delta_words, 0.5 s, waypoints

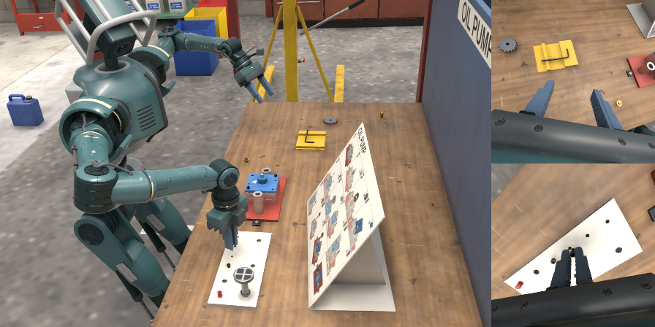R -101 832 1012, 0 100 0, 58 0 82, 9. L 16 710 1660, 53 77 -37, -58 0 -82, 59. Base. Camera 1743, -4 51 86, 100 8 0

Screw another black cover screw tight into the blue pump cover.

R right 21 up 37 away 113 ccw 32 close 9 L right 1 B500500500
